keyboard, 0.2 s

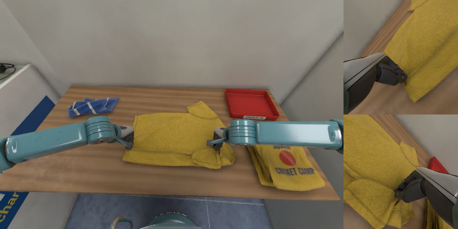R 192 548 276, -1 98 -20, 7 21 98, 0, tips 15 40 124, 21 48 125, 4 48 125. L -184 551 282, -3 98 -20, -17 -21 -96, 0, tips 14 -47 123, 22 -48 125, 4 -46 124. Base. Head 0 50. Camera 580, 0 77 64, 100 0 0

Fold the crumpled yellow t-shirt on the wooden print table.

R> r4 w9 i1 L> r2
